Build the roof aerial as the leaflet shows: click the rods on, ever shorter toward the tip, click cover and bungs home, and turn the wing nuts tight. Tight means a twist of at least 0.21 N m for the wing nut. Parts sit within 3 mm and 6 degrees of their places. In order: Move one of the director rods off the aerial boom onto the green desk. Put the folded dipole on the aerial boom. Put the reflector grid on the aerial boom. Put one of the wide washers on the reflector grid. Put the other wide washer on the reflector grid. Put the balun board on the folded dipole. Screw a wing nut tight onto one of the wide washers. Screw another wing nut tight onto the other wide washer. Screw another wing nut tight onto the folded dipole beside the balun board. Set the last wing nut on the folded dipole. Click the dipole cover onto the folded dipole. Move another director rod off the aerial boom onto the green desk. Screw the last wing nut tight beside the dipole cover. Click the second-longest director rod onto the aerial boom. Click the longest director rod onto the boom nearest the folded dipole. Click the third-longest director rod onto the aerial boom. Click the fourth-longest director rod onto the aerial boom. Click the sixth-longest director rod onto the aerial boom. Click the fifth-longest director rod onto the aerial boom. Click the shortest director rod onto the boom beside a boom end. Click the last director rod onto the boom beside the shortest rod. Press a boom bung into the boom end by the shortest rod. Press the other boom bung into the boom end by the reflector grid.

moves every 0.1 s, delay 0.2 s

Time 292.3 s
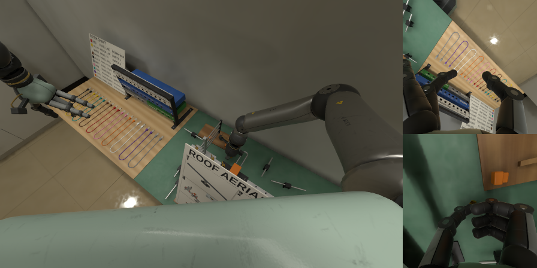C559 R540704336498600502563499578000t500499645i523511608m500511608r477511608e588576317 L373610336500600500400500495048t500533645i523397629m500468646r477398629e363527264

hold
Rt500500501
Rt500501500
hold
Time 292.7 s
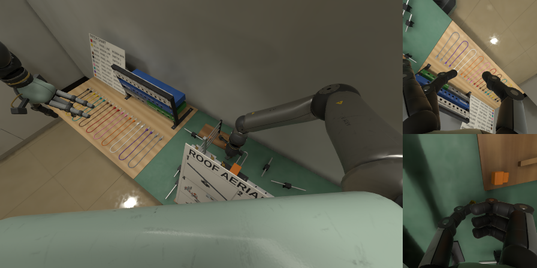C559 R540704336498600502563499578000t500498646i523511608m500511608r477511608e588576317 L373610336500600500400500495048t500533645i523397629m500468646r477398629e363527264

Rt500502499
hold
Rt500502499
R502500499t500502499
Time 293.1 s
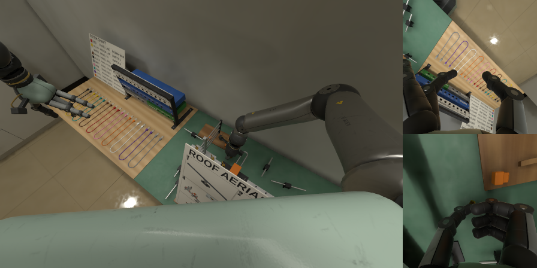C559 R540704335498600502563499578000t500498646i523511608m500511608r477511608e588576317 L373610336500600500400500495048t500533645i523397629m500468646r477398629e363527264

hold
R501500498t500501500
R500500498
R500500498
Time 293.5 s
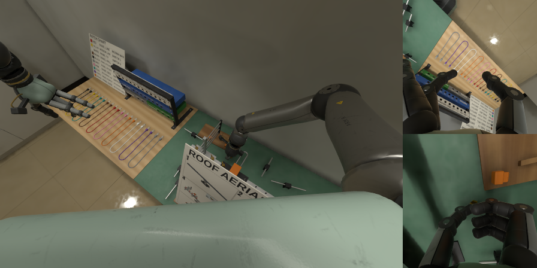C559 R540704335498600503563499577000t500501645i523511608m500511608r477511608e588576317 L373610336500600500400500495048t500533645i523397629m500468646r477398629e363527264

R500501498
R500501498
R500501498
Rt500499500
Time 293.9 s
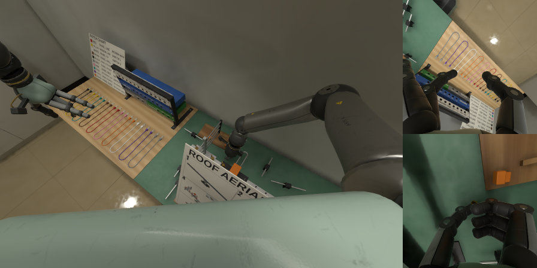C559 R540704335498600503563499578000t500501645i523511608m500511608r477511608e588576317 L373610336500600500400500495048t500533645i523397629m500468646r477398629e363527264

R500501498
hold
R500501498
hold
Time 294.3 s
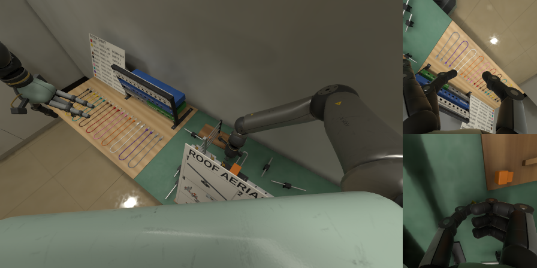C559 R540705334498600503563499578000t500500645i523511608m500511608r477511608e588576317 L373610336500600500400500495048t500533645i523397629m500468646r477398629e363527264

R500501498t500500501
R499500497
R499498496
R498495496
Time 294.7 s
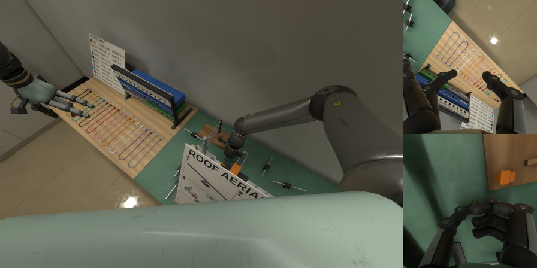C559 R539705334498600503563499577000t500500645i523511608m500511608r477511608e587577317 L373610336500600500400500495048t500533645i523397629m500468646r477398629e363527264

R499490497t500500499
R499485497
R500480498
R501478499
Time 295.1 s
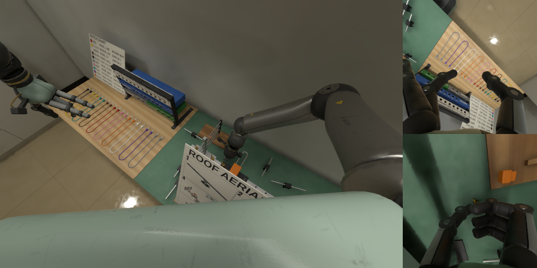C559 R538702333498600503563499577000t500500645i523511608m500511608r477511608e588576317 L373610336500600500400500495048t500533645i523397629m500468646r477398629e363527264

R501485499
hold
R501499499
hold
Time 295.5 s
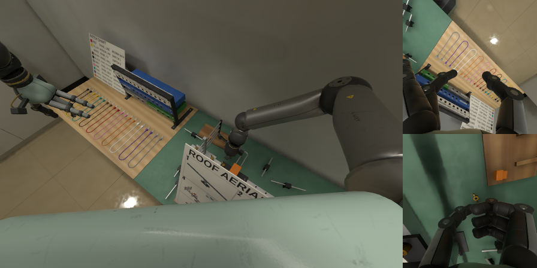C559 R538695332498600503563499578000t500500645i523511608m500511608r477511608e590571318 L373610336500600500400500495048t500533645i523397629m500468646r477398629e363527264

hold
R501494499 L505497496
R501486499e502489502 L509496493
R504476500e506482502 L516494488e500495496
R507468500500502500500 L521492484e500492493
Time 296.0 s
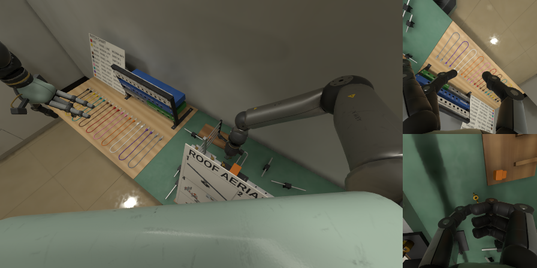C559 R538694332498600503563499578000t500500645i523511608m500511608r477511608e591570317 L374609336500600500400500495048t500533645i523397629m500468646r477398629e363527264

R513468503500511500500 L524490483e500492493
R520474506499522500500 L524491482e500493494
R521482507499531500500 L520493485e501493496
R519488507500536500500 L514495490e502493499
